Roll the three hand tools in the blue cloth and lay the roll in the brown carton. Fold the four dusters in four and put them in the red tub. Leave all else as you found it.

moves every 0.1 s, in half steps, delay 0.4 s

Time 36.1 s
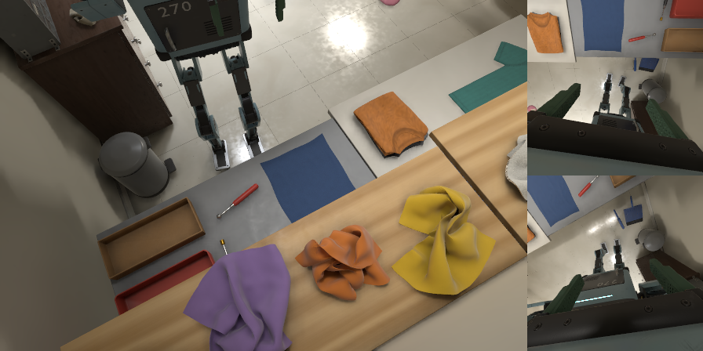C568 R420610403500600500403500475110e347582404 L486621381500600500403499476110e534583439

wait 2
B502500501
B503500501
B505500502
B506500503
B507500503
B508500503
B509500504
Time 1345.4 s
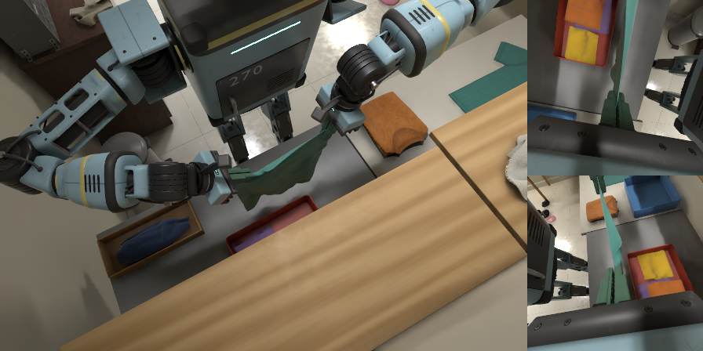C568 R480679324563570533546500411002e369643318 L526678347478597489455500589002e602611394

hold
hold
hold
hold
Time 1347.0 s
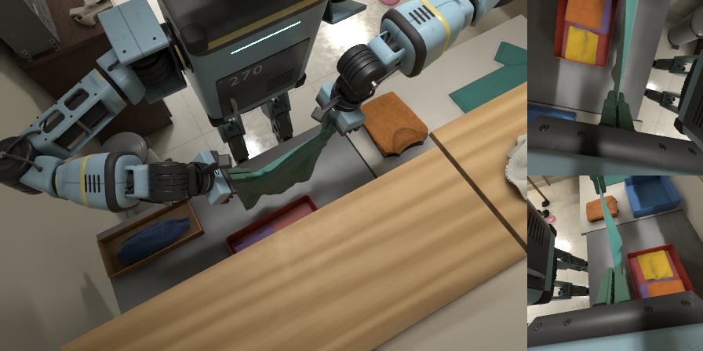C568 R480679324563570533546500411002e369643318 L526679347478597489455500589002e602611394

R498518496496500499500 L504518498
L503510500
R497504497
R498500499 L502500501
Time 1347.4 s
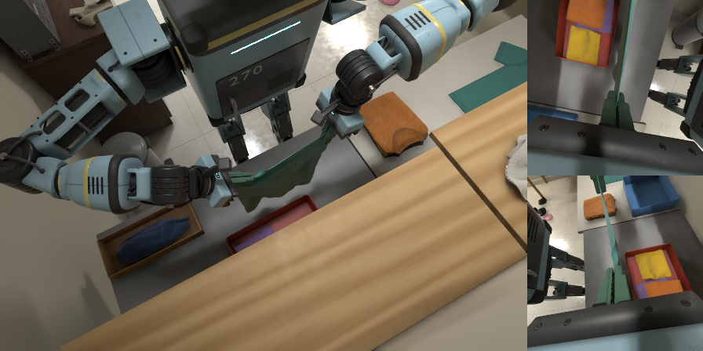C568 R480683323564570531546497411002e369645319 L527683347480597486455504589002e603612393

R498500499500502500500
hold
hold
hold
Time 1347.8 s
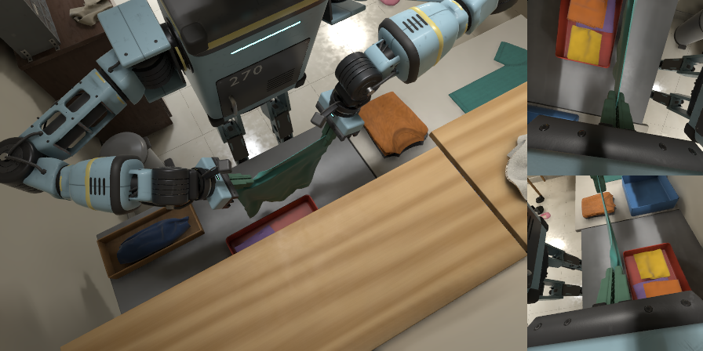C568 R480685323564570530546496411002e368645319 L527685346480597485455505589002e603613393

hold
hold
hold
hold
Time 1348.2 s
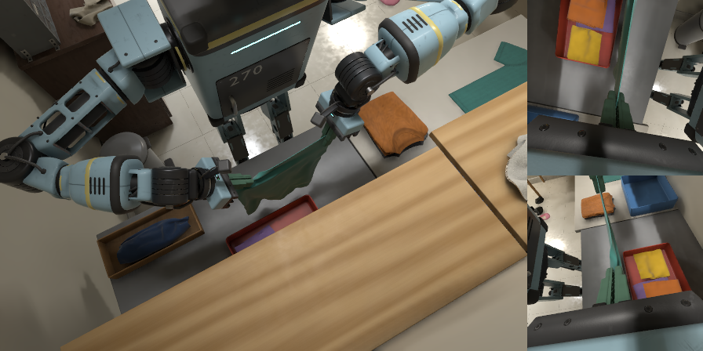C568 R480685323565570529545495411002e368645320 L527685346480597485455505589002e603613393

hold
hold
hold
hold
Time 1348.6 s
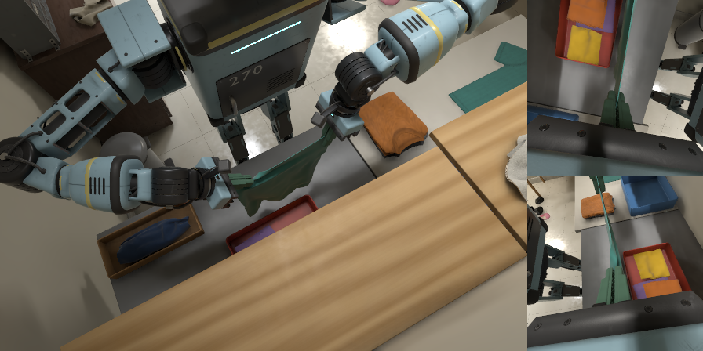C568 R480685323565570529545495411002e368645320 L527685346480597485455505589002e603613393

hold
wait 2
R500500500498506509500
R499500502497514516500e511486491 L500500503
R499500502497516519500
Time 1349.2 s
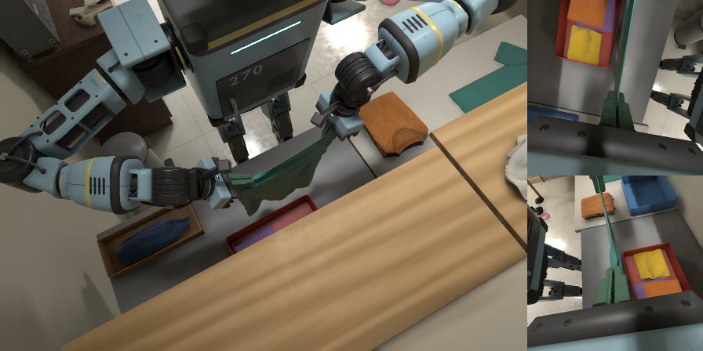C568 R480685323565570529545495411002e368645320 L527685346480597485455505589002e603613393

R499502502497516519500 L499502504
R497502503497518519500
R499500502497518519500 L500502503
R499500502497516519500 L499500504
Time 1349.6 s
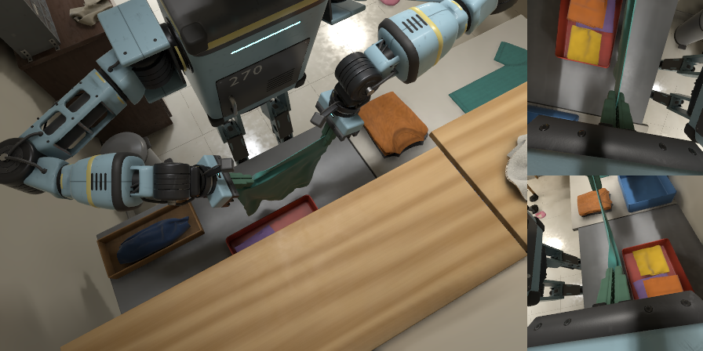C568 R480685323562574526541497409002e369644318 L527685347480597485455505589002e603613393

R497502503496516517500 L499500504
R496502502496516517500 L500500503
R497502503497516519500 L500502503
R497500503497516519500 L499502504
